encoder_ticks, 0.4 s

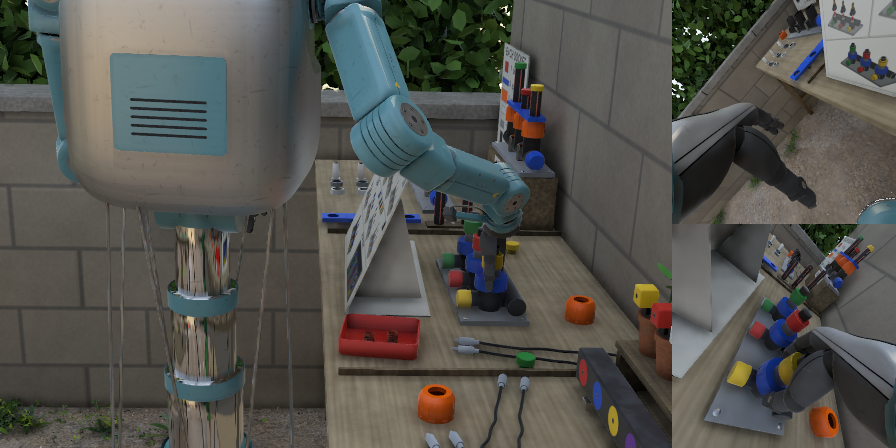R joints -53 15 43 102 74 -40 -50, 97 -510 70, 0 0 -100, 99 -13 0, 51, tips 15 13 124, 22 80 125, 4 79 125. L joints 6 4 -65 102 -28 -84 65, 282 -35 94, 0 0 -100, -100 0 0, 96, tips 15 12 123, 21 -106 124, 4 -106 125. Torso joints 520. Base. Camera -1495 -416 670, 94 11 -31, 13 -99 2
1448,2216,2534,3211,2892,1594,1484,51,15,13,124,22,80,125,4,79,125,2111,2091,1305,3203,1730,1091,2788,96,15,12,123,21,-106,124,4,-106,125,520,0,0,2048

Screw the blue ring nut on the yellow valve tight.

1445,2235,2530,3195,2936,1583,1426,55,15,11,125,22,82,125,4,81,125,2111,2091,1305,3203,1730,1091,2788,96,15,12,123,21,-106,124,4,-106,125,520,0,0,2048
